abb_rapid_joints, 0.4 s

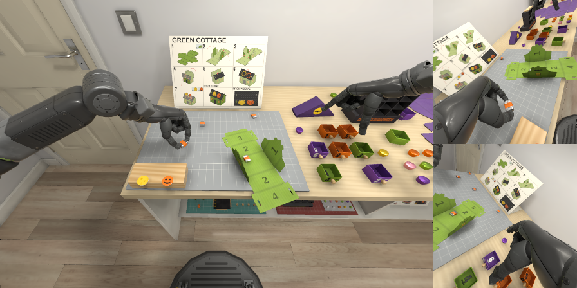R joints 86 76 -64 97 103 -72 -6, 473 -365 182, -7 13 -99, 87 49 0, 72, tips 15 -12 123, 15 106 124, 6 44 75, -10 40 66, -21 39 60. L joints 79 52 -66 117 84 -65 30, 434 100 130, -17 -21 -96, -78 62 0, 14, tips 15 -25 124, 15 -64 125, 7 -44 66, -10 -41 59, -22 -41 54. Torso joints 257. Base. Head 0 45. Camera 108 -1 492, 65 0 -76, 0 -100 0
T_ROB_R: MoveAbsJ [86.2,76.2,-64.4,97.4,102.9,-72.2,-6.0], vmax, fine, tool0;
T_ROB_R: g_MoveTo 72.2;
T_ROB_R: Set_thumb [14.9,-12.5,122.7];
T_ROB_R: Set_index [15.1,105.5,123.7];
T_ROB_R: Set_middle [6.3,43.8,74.7];
T_ROB_R: Set_ring [-10.1,40.2,66.1];
T_ROB_R: Set_little [-21.5,39.4,59.6];
T_ROB_L: MoveAbsJ [79.4,51.9,-66.2,117.1,84.0,-65.1,30.3], vmax, fine, tool0;
T_ROB_L: g_MoveTo 13.6;
T_ROB_L: Set_thumb [15.5,-25.4,124.5];
T_ROB_L: Set_index [15.4,-63.6,125.3];
T_ROB_L: Set_middle [6.8,-44.4,66.3];
T_ROB_L: Set_ring [-10.3,-41.3,59.1];
T_ROB_L: Set_little [-21.7,-40.6,53.6];
Set_torso [256.6];
Set_base [0.0,0.0,0.0];
Set_head [0.0,45.1];

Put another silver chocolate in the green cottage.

T_ROB_R: MoveAbsJ [86.0,76.3,-64.5,97.4,102.9,-72.0,-6.1], vmax, fine, tool0;
T_ROB_R: g_MoveTo 72.0;
T_ROB_R: Set_thumb [14.9,-12.6,123.5];
T_ROB_R: Set_index [15.1,105.7,123.8];
T_ROB_R: Set_middle [6.3,43.9,74.8];
T_ROB_R: Set_ring [-10.4,40.2,66.1];
T_ROB_R: Set_little [-21.0,39.7,59.3];
T_ROB_L: MoveAbsJ [84.0,37.9,-70.5,122.0,63.7,-75.3,67.8], vmax, fine, tool0;
T_ROB_L: g_MoveTo 0.3;
T_ROB_L: Set_thumb [16.6,-35.9,122.4];
T_ROB_L: Set_index [17.2,-52.6,122.5];
T_ROB_L: Set_middle [6.8,-43.8,64.0];
T_ROB_L: Set_ring [-10.2,-42.9,56.4];
T_ROB_L: Set_little [-21.7,-41.6,51.6];
Set_torso [257.7];
Set_base [0.0,0.1,0.0];
Set_head [0.1,45.1];
